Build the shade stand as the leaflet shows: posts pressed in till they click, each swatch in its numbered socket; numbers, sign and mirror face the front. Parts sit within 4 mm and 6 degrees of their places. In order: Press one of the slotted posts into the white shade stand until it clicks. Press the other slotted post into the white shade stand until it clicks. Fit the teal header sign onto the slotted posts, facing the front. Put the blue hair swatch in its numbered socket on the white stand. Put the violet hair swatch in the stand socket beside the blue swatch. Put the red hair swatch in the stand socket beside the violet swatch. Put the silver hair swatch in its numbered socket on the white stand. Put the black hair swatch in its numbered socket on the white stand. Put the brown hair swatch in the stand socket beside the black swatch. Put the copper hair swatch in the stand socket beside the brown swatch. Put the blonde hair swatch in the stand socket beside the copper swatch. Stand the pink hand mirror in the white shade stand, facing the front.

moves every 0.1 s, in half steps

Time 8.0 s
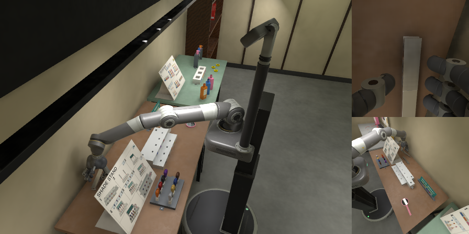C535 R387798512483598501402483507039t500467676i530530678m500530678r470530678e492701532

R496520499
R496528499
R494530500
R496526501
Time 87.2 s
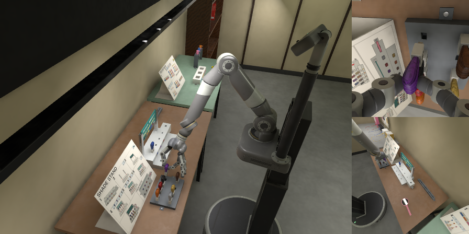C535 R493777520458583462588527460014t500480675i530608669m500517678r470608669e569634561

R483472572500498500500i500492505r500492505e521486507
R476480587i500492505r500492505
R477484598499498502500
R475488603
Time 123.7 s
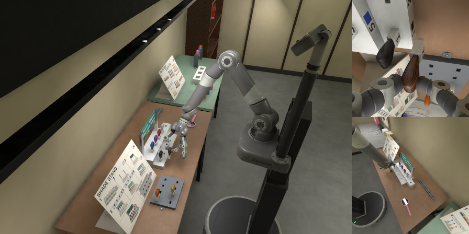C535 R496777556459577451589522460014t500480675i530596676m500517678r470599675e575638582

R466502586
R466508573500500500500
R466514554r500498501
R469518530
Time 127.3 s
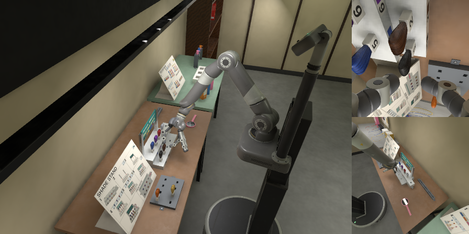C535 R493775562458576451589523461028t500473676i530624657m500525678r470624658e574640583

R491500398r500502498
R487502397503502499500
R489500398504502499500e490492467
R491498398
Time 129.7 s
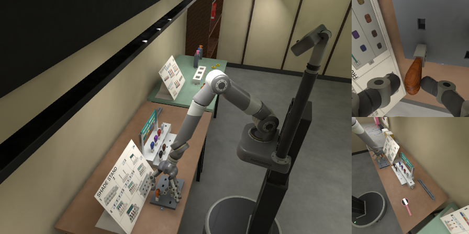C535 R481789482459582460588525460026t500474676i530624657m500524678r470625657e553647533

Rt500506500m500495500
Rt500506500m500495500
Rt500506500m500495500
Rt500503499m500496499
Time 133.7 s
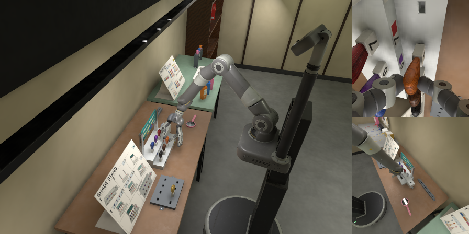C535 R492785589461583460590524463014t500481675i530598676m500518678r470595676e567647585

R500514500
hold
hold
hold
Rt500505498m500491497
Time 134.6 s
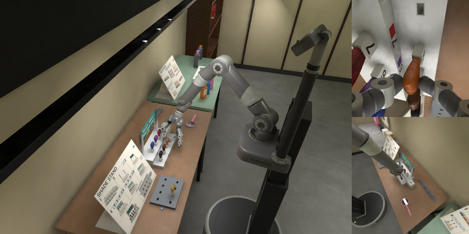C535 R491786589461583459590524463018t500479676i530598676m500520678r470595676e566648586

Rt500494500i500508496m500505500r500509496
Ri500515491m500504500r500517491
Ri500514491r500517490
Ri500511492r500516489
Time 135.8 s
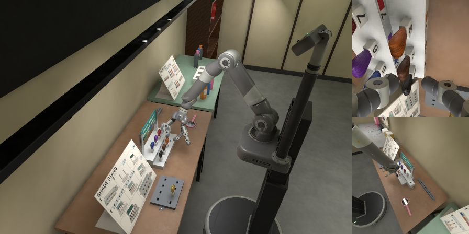C535 R498775579461582459590524463029t500473676i530621660m500525678r470625657e574637578

R507500399
R507500399500500500500i500503497
R507500399e507484473
R507500399e504486474
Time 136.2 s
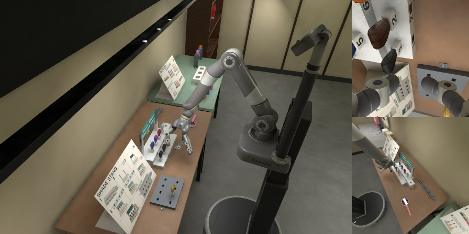C535 R500775557461583460590524463029t500473676i530625657m500525678r470625657e575633571

R508502397e500490473
R507502399e498492474
R507500399e496494473
R507500399500500500500
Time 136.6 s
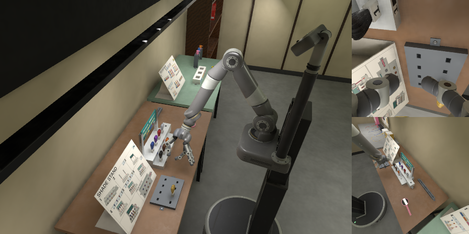C535 R501775534461583460590524463029t500473676i530625656m500525678r470625657e575631565

R509502400
R507504399
R507504399
R507504399
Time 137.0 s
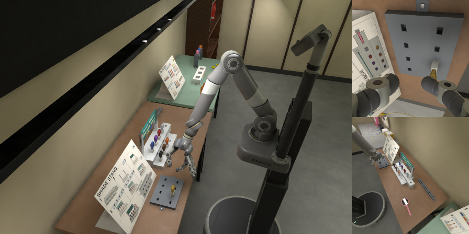C535 R503776511461583460590524463029t500473676i530625656m500525678r470625657e572631556

R507506399
R506512409
R500522427
R494532452
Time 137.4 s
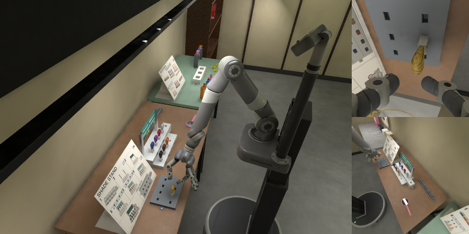C535 R504779491461583459590524463029t500473676i530625656m500525678r470625657e568632540

R490542484
R491542503
R494534504
R500524500
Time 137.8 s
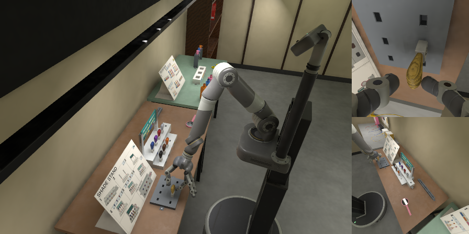C535 R502788489461583459590524463029t500473676i530625656m500525678r470625657e561639534

hold
hold
hold
hold
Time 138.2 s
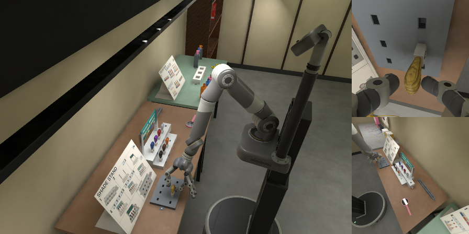C535 R502789489461583459590524463029t500473676i530625656m500525678r470625657e560640533

Rt500505500m500495500
hold
Rt500505500m500495500
Rt500505500m500494500
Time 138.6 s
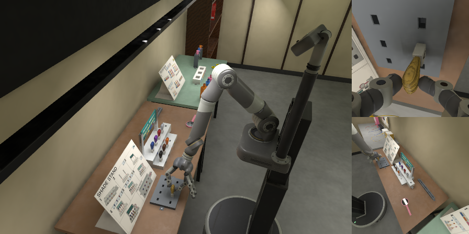C535 R502789489461583459590524463019t500478676i530625656m500520678r470625657e560639533

Rt500505500m500494500
Rt500501500m500499499
Rt500504499i500498502m500493497r500498502
Rt500508497i500493506m500486494r500494505
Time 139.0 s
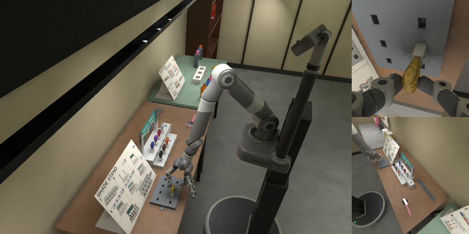C535 R502789489461583459590524463016t500479676i530624657m500518678r470624658e560639534

Rt500511495i500493506m500482492r500493506
Ri500492506m500483493r500492506
R500492500t500511496i500492506m500482493r500492506
R500476500i500492506r500492506
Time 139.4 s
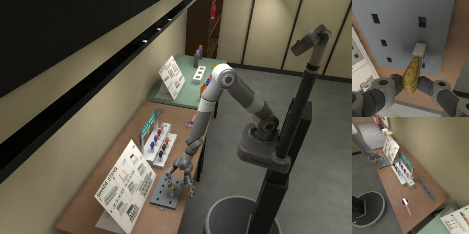C535 R502788489461583459590524463014t500480675i530614665m500518678r470614666e561639534

R507458504i500492505r500492505
R515444511i500492505r500492505
R516452537i500492505r500492505
R506474573i500492505r500492505
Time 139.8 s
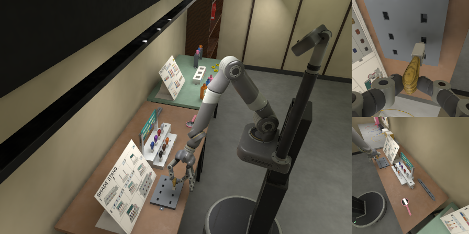C535 R505778495460583460589525463014t500480675i530604672m500518678r470604672e569632540

R497492600500500500500i500492504
R496500606
R496500604i500496502r500499500
R496500604i500496501
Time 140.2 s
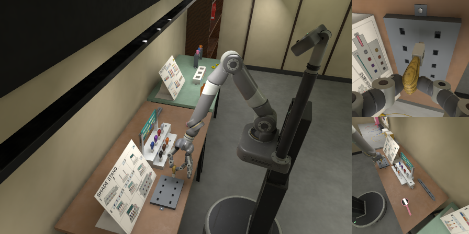C535 R504777518460583460589525463014t500480675i530597675m500518678r470599675e572631557

R496500606i500497501r500499500
R496500606r500497501
R496500604
R496500604r500497501
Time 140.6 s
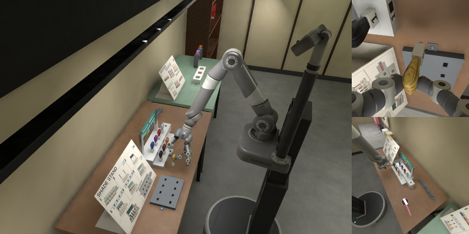C535 R503777542461583460590525463014t500480675i530595676m500518678r470596676e575632568

R494500603
R494500603503500499500
R496500604
R496500604
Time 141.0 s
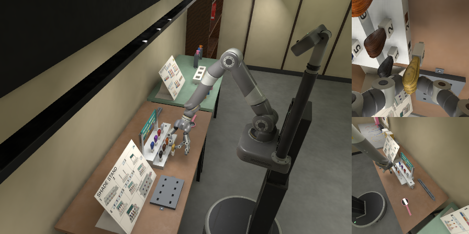C535 R502777565461583460590524463014t500480675i530595676m500518678r470595676e576634574

R494500605
R494498605
R496500604
R496500604
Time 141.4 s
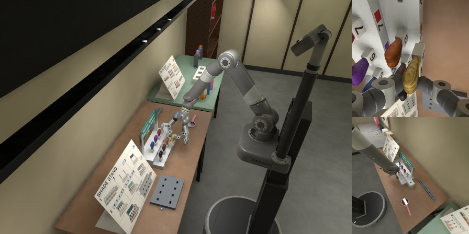C535 R501777588461583460590524463014t500480675i530595676m500518678r470595676e575638581

R492504596
R486508582
R481514559
R475518532
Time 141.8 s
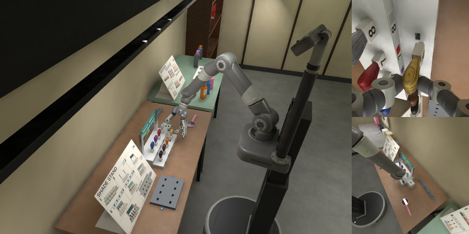C535 R498779605462583460590524463014t500480675i530595676m500518678r470595676e572645589

R480516510
R489508501
hold
hold
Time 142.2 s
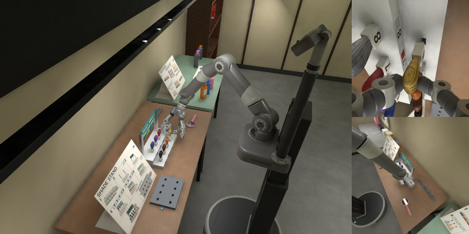C535 R496781605461583460590524463014t500480675i530595676m500518678r470595676e570648590

hold
R502506501
R504512501498498499500
R502514501e500512515
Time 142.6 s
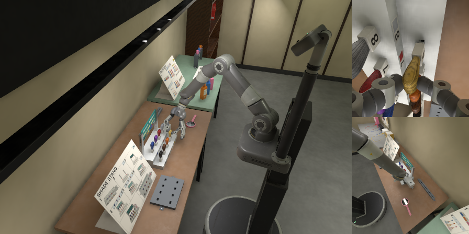C535 R496783605462583459590524464014t500480675i530595676m500518678r470595676e570649591

R499516502
R500516500
R502514501
R500508500
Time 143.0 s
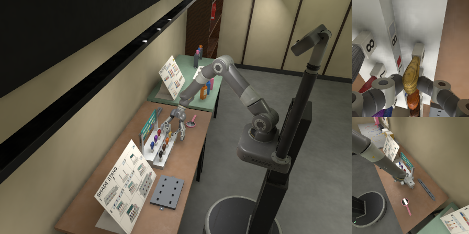C535 R496786606462583459590524464014t500480675i530595676m500518678r470595676e569651593

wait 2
Rt500508497m500487495
Rt500503499m500495499
Rt500499500m500501500
Rt500498500m500502500
Rt500497500m500503500
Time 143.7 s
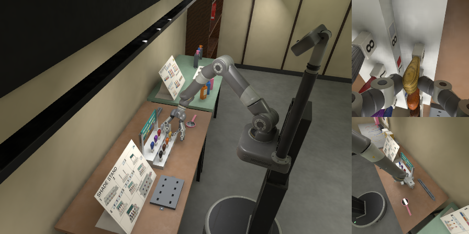C535 R496786606462583459590524464017t500479676i530595676m500520678r470595676e569651593

Rt500496500m500504500
Rt500495500i500514493m500505500r500514493
Ri500517491r500520489
Ri500517490m500502500r500522486
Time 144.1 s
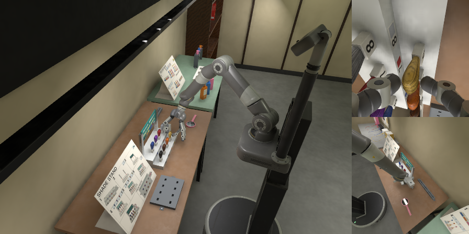C535 R496786605462583459590524464027t500474676i530606671m500524678r470607670e569651593

Ri500516489r500515489
R502498501i500513490r500510492
R503486499i500509493r500506495
R505472497
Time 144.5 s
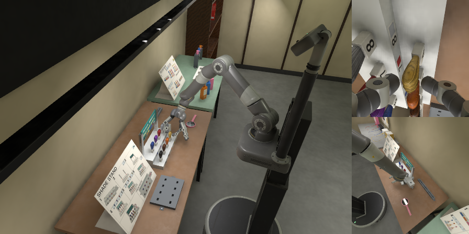C535 R496785605462583459590524464028t500473676i530622659m500525678r470623659e570650593

R517460493i500502498r500502498
R528456490
R529464488i500501499
R522476490i500504496
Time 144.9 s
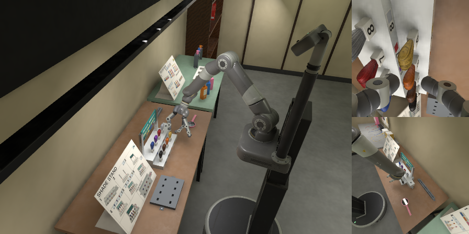C535 R501777604461583460590524464028t500473676i530622660m500525678r470624657e575643589

R510490495i500504496
R503498499
R500500500i500504496
hold
Rt500499500
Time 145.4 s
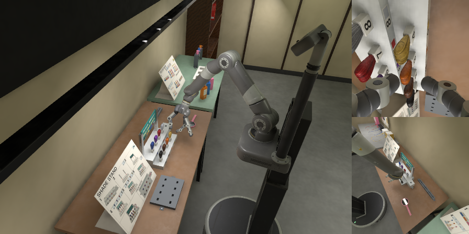C535 R503775603462583459590524464028t500473676i530622659m500525678r470624657e576641588

Rt500490504m500510503
Rt500469507m500531505
Rt500449504i500504496m500551503
Rt500446497m500553497
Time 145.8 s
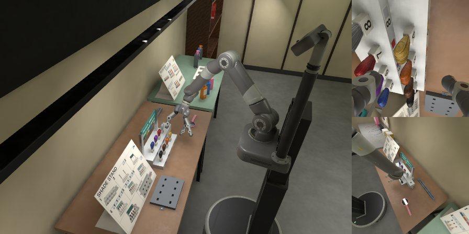C535 R503775603462583459590524464105t500437683i530622659m500565684r470624657e576641588

Rm500535494
Rt500478494
Rt500491497
Rt500496498m500502499
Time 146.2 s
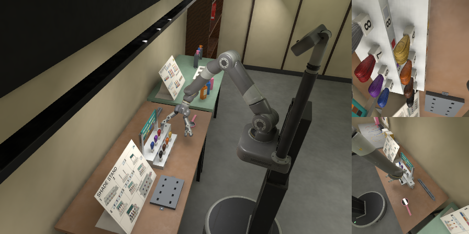C535 R503775603462583459590524464152t500408677i530622659m500590678r470624657e576641588

Rt500503499i500503497m500497500
R503500505498506499500t500511499m500488500
R505502510499514497500
R510504516497522495500t500510499i500503497m500490499
